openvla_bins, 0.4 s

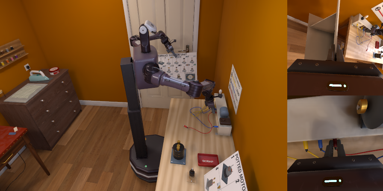R 586 134 1545, 42 79 45, -22 56 -80, 10. L 340 -412 1949, 56 83 0, -13 8 -99, 3. Base. Camera 1095, -11 -82 -56

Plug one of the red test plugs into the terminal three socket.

120 128 130 128 128 128 1 130 128 128 128 128 128 0 128 128 128
